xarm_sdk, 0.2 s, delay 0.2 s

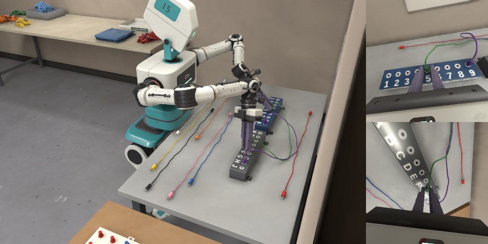R 531 -212 94, 13 -36 -92, 82 -49 30, 14. L 535 215 73, 73 1 -69, 0 -100 -1, 23. Base. Camera 817 -1352 923, -39 76 -52, 89 45 -2
right.set_servo_cartesian([531.2, -211.8, 94.4, 161.8, 13.5, 54.7])
right.set_gripper_position(96)
left.set_servo_cartesian([534.7, 215.2, 72.7, -179.4, -46.6, -0.2])
left.set_gripper_position(150)
base.move(0.0, 0.0, 0.0)

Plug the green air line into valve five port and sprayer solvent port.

right.set_servo_cartesian([531.0, -209.1, 88.2, 165.5, 26.9, 66.0])
right.set_gripper_position(52)
left.set_servo_cartesian([534.8, 215.5, 72.5, -179.5, -46.6, -0.2])
base.move(0.1, 0.0, 0.0)
